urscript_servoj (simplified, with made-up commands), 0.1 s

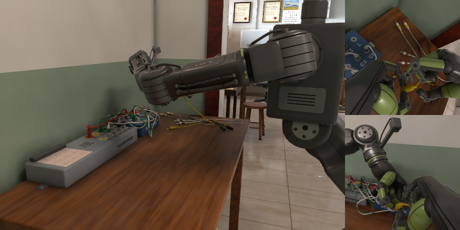R joints 67 60 -77 125 33 -33 87, 483 -82 148, 19 65 -73, 93 12 35, 14, tips 18 26 106, 17 67 108, 6 43 73, -10 40 66, -21 39 60. L joints 75 14 -68 66 103 -79 44, 480 -70 127, -74 -43 -52, -67 46 58, 1, tips 19 -33 107, 23 -54 108, 6 -45 62, -10 -43 56, -22 -42 51. Torso joints 334. Base. Camera -58 911 333, 48 -84 -23, -87 -50 1
right: servoj([1.1702, 1.0500, -1.3395, 2.1800, 0.5766, -0.5674, 1.5236])
right: rq_move(217)
right: set_thumb([0.018, 0.026, 0.106])
right: set_index([0.017, 0.067, 0.108])
right: set_middle([0.006, 0.043, 0.073])
right: set_ring([-0.010, 0.040, 0.066])
right: set_little([-0.021, 0.039, 0.060])
left: servoj([1.3027, 0.2356, -1.1825, 1.1564, 1.7938, -1.3805, 0.7759])
left: rq_move(252)
left: set_thumb([0.019, -0.033, 0.107])
left: set_index([0.023, -0.054, 0.108])
left: set_middle([0.006, -0.045, 0.062])
left: set_ring([-0.010, -0.043, 0.056])
left: set_little([-0.022, -0.042, 0.051])
set_torso([0.334])
set_base([0.000, 0.000, 0.0000])

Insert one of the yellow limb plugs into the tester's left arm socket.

right: servoj([1.1588, 1.0321, -1.3489, 2.1443, 0.5868, -0.5261, 1.5086])
right: rq_move(221)
right: set_thumb([0.017, 0.027, 0.106])
right: set_index([0.017, 0.066, 0.108])
right: set_middle([0.006, 0.044, 0.074])
right: set_ring([-0.010, 0.039, 0.065])
right: set_little([-0.021, 0.039, 0.059])
left: servoj([1.3028, 0.2362, -1.1820, 1.1580, 1.7949, -1.3802, 0.7761])
left: rq_move(255)
left: set_thumb([0.019, -0.039, 0.103])
left: set_index([0.021, -0.043, 0.102])
left: set_little([-0.021, -0.041, 0.052])
